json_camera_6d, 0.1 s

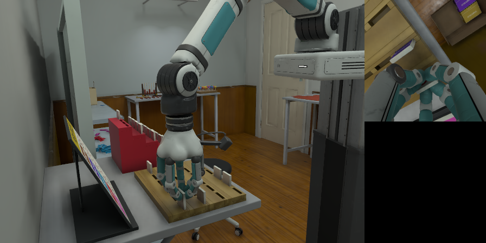R 0 160 616, 3 98 22, -91 12 -41, 9, tips 0 -11 145, 12 -6 145, 7 12 146, -7 12 145, -11 -6 146. Camera 324, -3 -98 -22
{"arm": {"position": [0.000, 0.160, 0.616], "rotation": [0.423, 0.182, -0.888, -0.906, 0.122, -0.406], "gripper": 0.009, "thumb": [0.000, -0.011, 0.145], "index": [0.012, -0.006, 0.145], "middle": [0.007, 0.012, 0.146], "ring": [-0.007, 0.012, 0.145], "little": [-0.011, -0.006, 0.146]}}

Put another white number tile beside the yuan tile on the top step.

{"arm": {"position": [-0.002, 0.136, 0.612], "rotation": [0.423, 0.183, -0.888, -0.906, 0.123, -0.406], "gripper": 0.000, "thumb": [0.000, -0.012, 0.145], "index": [0.011, -0.003, 0.145], "middle": [0.006, 0.008, 0.144], "ring": [-0.007, 0.009, 0.144], "little": [-0.009, -0.003, 0.144]}}
